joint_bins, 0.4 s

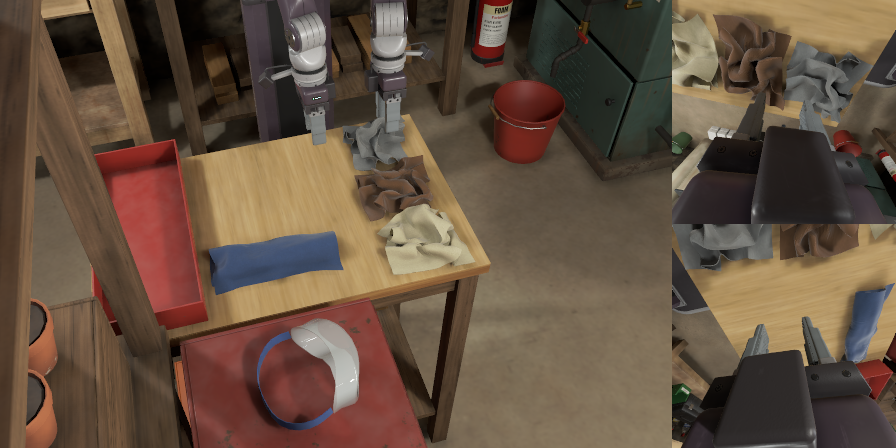R joints -16 45 27 75 -2 26 -73, 518 -62 931, 10 2 -99, 99 1 10, 50. L joints -12 57 0 95 -1 21 -77, 523 93 933, 11 -2 -99, -99 0 -11, 50. Torso joints 813. Base. Camera 1631 -274 1874, -66 15 -74, 25 97 -3

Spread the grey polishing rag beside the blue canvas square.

101 98 153 167 116 87 167 119 150 89 167 176 199 73 35 117 128 128 128 128
